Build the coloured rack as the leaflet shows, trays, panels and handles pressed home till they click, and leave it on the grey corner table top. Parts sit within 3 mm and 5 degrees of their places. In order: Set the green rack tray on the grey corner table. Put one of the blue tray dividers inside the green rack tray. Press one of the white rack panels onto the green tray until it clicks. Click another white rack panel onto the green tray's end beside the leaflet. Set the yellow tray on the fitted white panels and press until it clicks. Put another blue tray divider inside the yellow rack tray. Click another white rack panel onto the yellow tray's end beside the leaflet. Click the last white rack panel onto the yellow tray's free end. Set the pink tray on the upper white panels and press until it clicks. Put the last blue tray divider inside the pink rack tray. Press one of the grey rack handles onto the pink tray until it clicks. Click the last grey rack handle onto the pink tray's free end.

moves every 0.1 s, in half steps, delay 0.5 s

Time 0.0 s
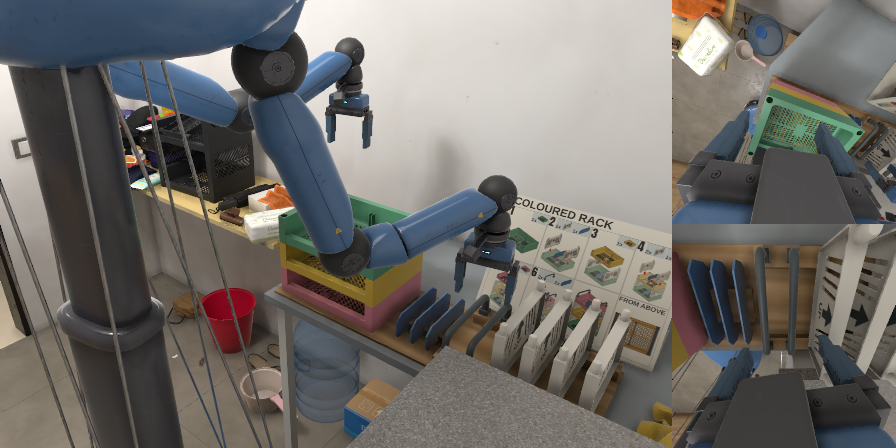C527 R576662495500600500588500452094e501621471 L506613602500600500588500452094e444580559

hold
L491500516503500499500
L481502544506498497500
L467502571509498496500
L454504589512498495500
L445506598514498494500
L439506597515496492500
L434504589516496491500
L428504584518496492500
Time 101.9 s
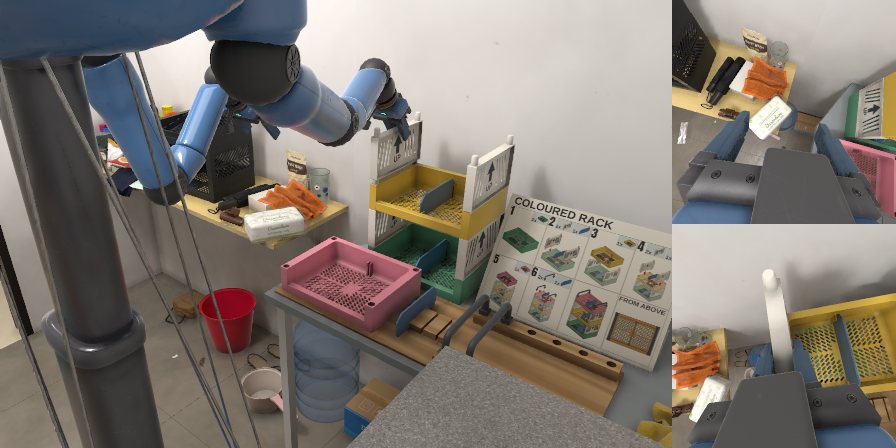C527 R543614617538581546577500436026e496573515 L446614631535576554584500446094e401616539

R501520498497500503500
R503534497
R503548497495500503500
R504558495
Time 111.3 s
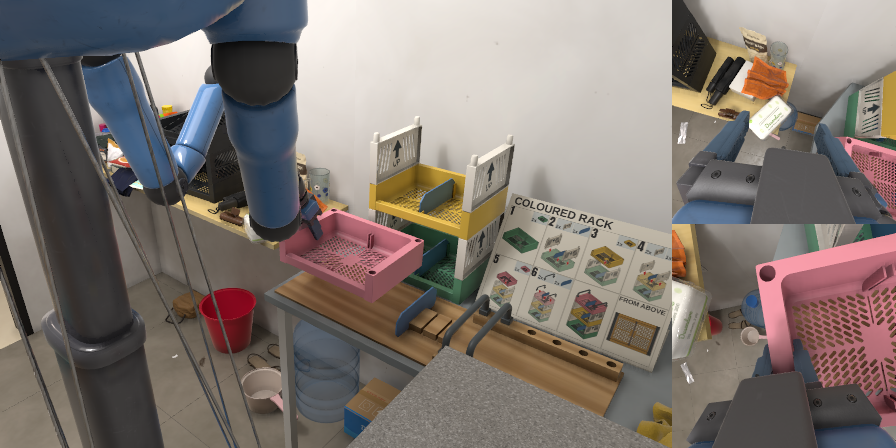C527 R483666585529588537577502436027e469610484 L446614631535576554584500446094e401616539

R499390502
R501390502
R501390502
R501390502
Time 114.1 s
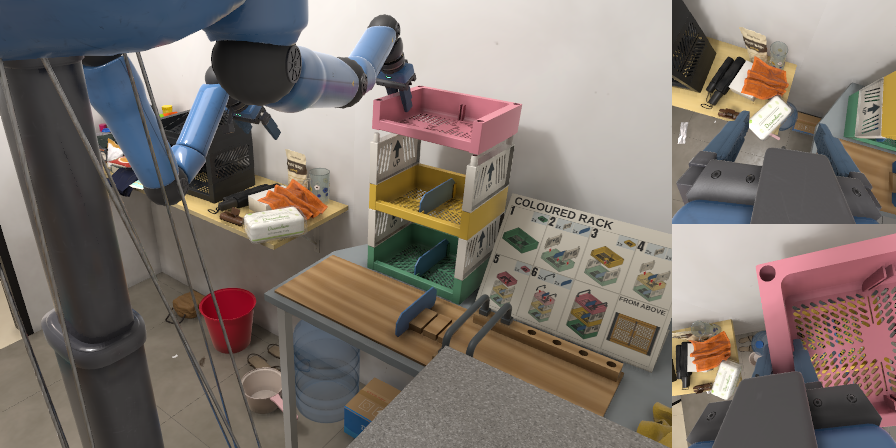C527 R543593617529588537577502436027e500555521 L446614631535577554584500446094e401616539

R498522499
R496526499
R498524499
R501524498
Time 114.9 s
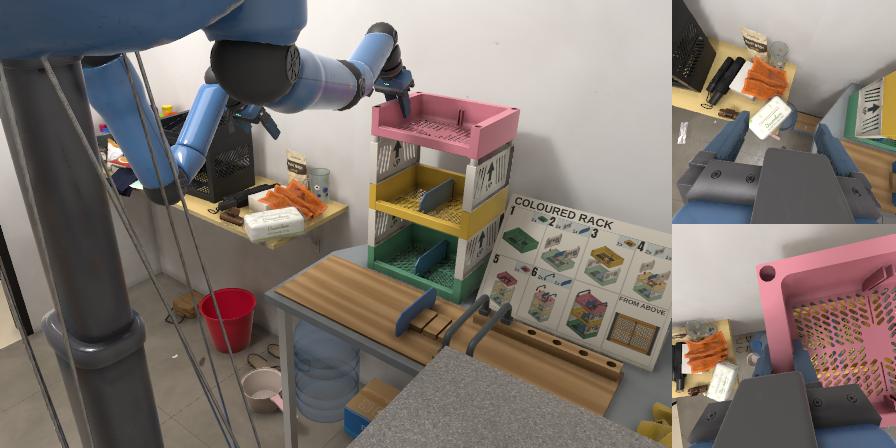C527 R543599617530588536577501436027e499557521 L446614631535577554584500446094e401616539

hold
hold
hold
R501502498500500500515
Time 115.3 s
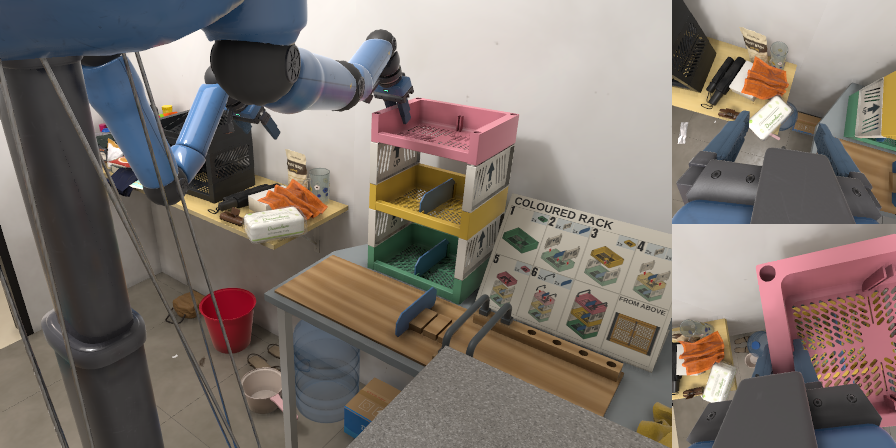C527 R543601617531588536577500436027e499558521 L446614631535576554584500446094e401616539

hold
hold
hold
hold
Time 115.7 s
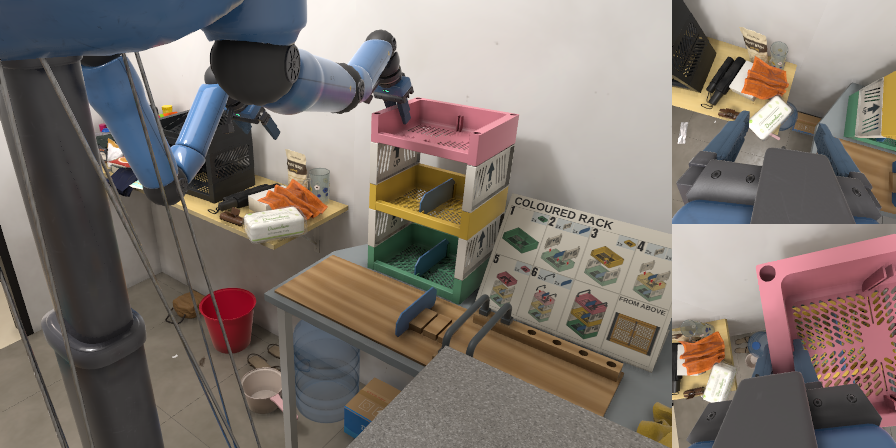C527 R543601617531588536577500436027e499558521 L446614631535576554584500446094e401616539

hold
R499498502500500500500
hold
hold
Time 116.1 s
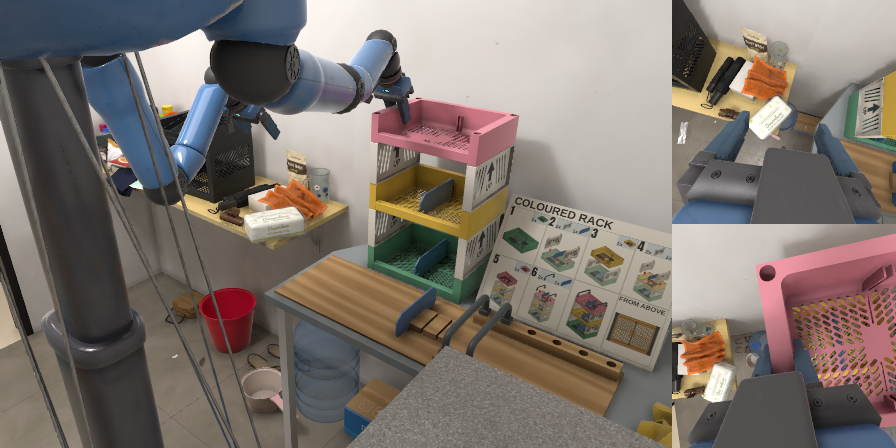C527 R543601617530588536577500436042e499558520 L446614631535576554584500446094e401616539

hold
R501472498
R501444498
R503426497
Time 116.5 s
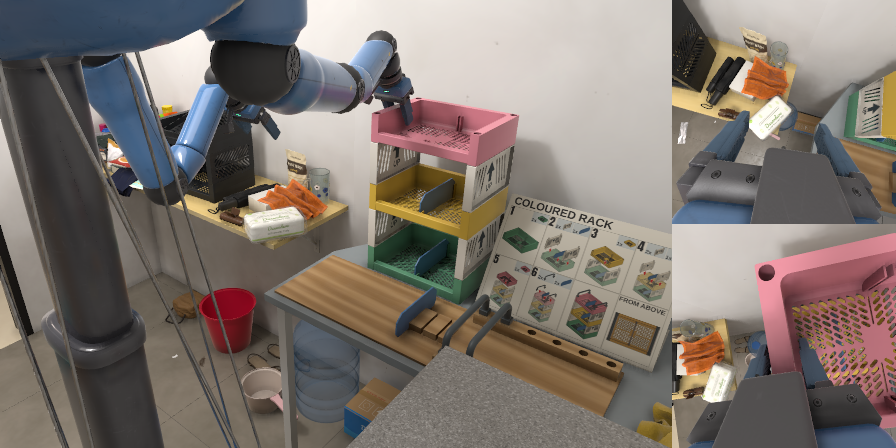C527 R543601617530588536577500436042e499558521 L446614631535576554584500446094e401616539

R507426492
R523448478
R542476462
R563498448
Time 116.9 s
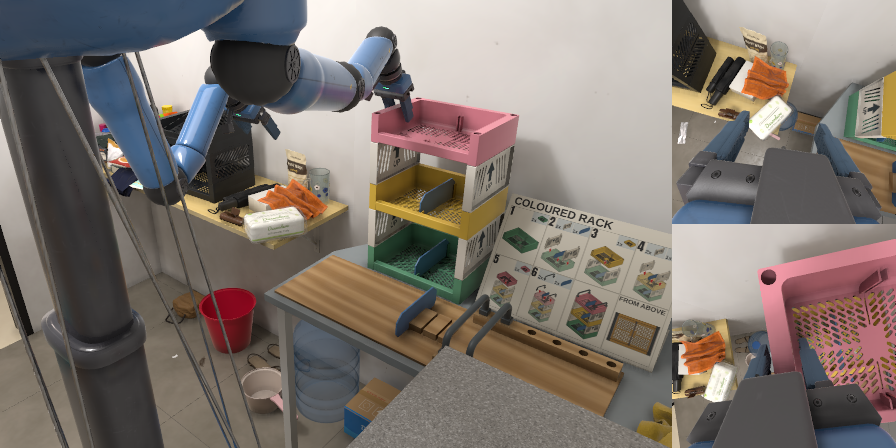C527 R543595617530588536577500436042e499556521 L446614631535576554584500446094e401616539

R577506437
R580510432
R571516435
R553534453
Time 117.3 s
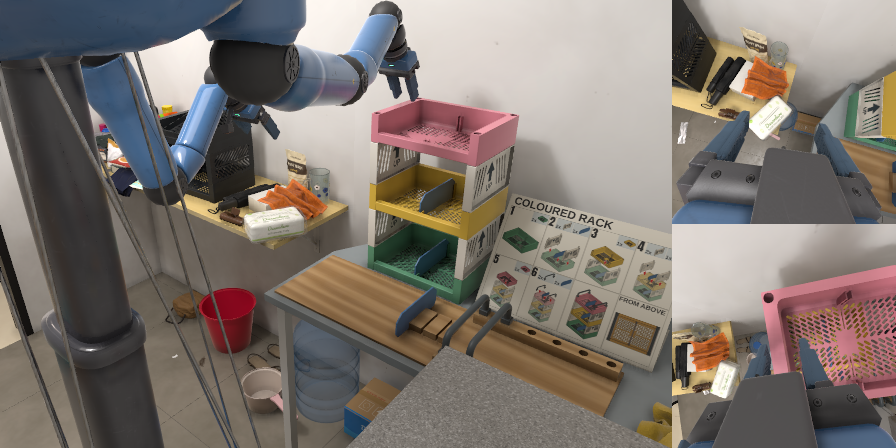C527 R548584612530588536577500436042e502556520 L445614631535576554584500446094e401616539

R534554470
R515570486
R503572497
R500558500
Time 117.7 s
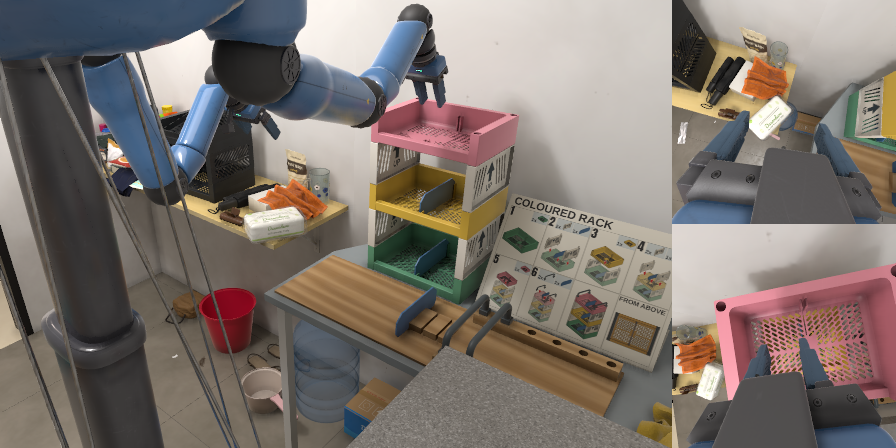C527 R564587598530588536577500436042e511566512 L446614631535577554584500446094e401616539

R500536500
R499516498
R499504498
hold
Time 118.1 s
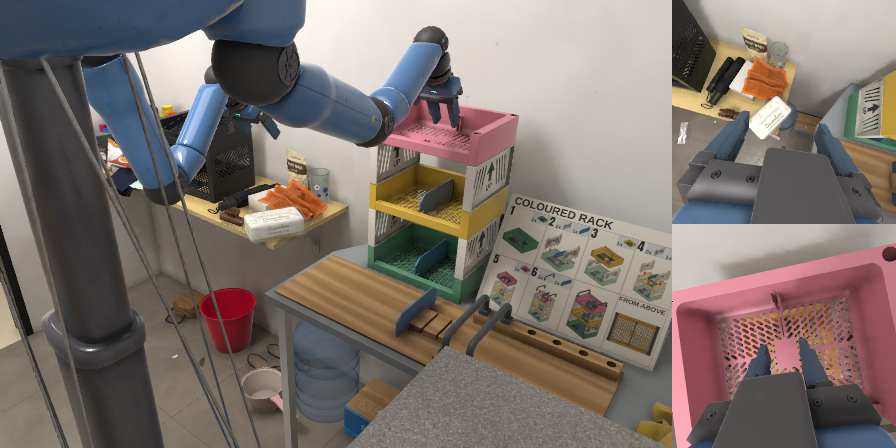C527 R569601594530588536577500436042e512573508 L446614631535576554584500446094e401616539

hold
R501518498
R501534496
R501546496
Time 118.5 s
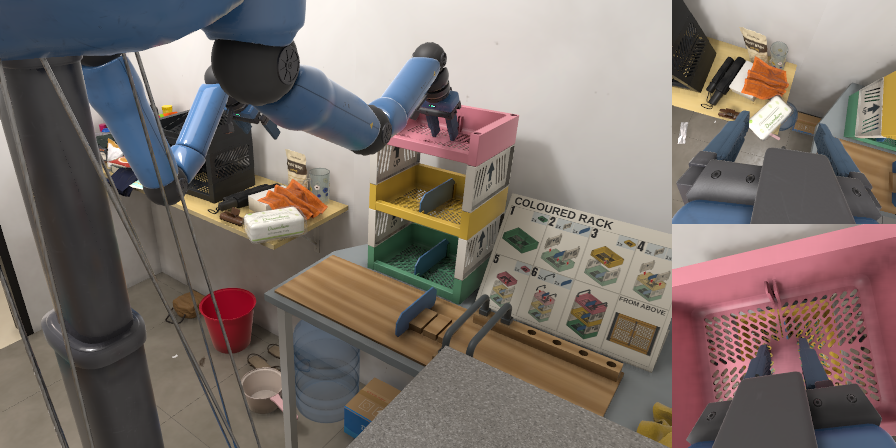C527 R569605594530588537577500436042e512575507 L446614631535576554584500446094e401616539

R502558494
R504560495
hold
hold
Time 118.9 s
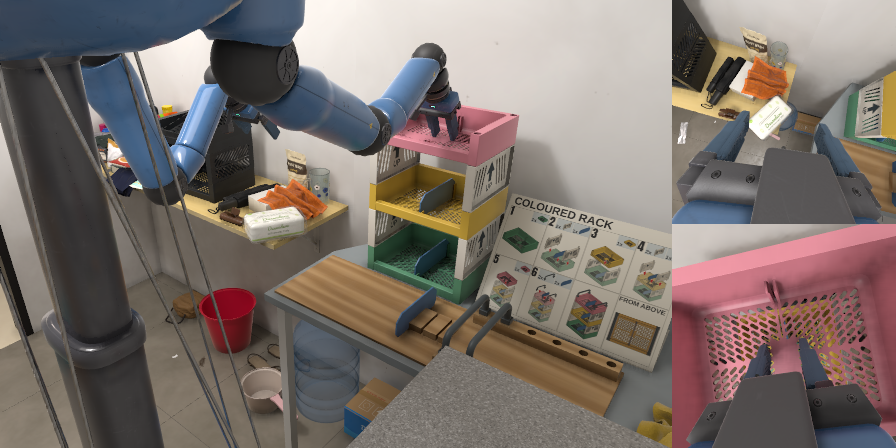C527 R569605594531587538577500436042e511576506 L445614631535576554584500446094e401616539

R501544496
R501528496
R501514498
R501500498
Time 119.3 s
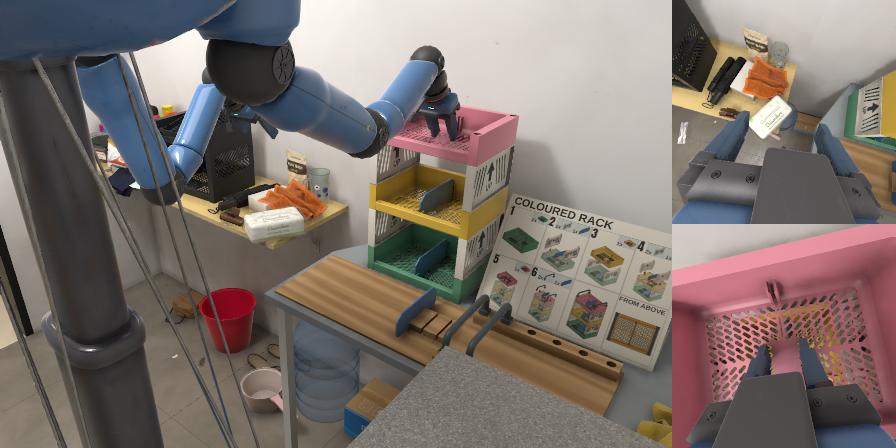C527 R569605594533586539577500436042e511577506 L445614630535576554584500446094e401616539

R501498498
hold
hold
hold
hold
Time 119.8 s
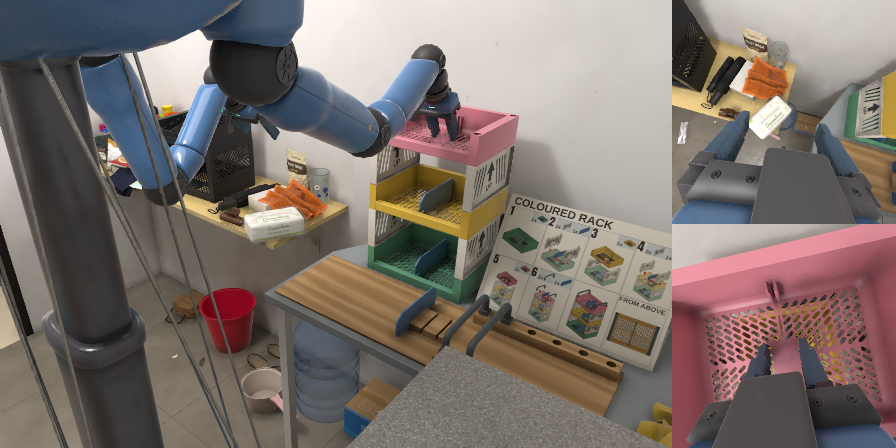C527 R569605594531588537577500436042e511575507 L446614631535576554584500446094e401616539

hold
hold
hold
R498498499
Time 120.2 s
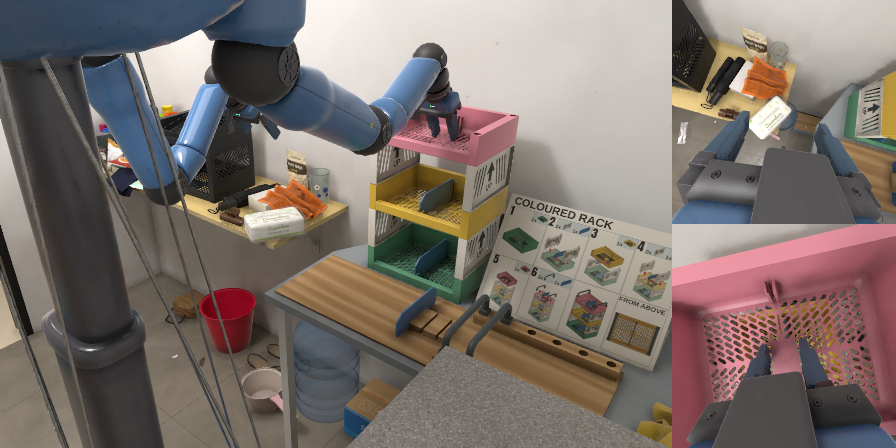C527 R569605594530588536577500436042e512575507 L446614631535576554584500446094e401616539

hold
hold
R500500500
R500486500
R501458498
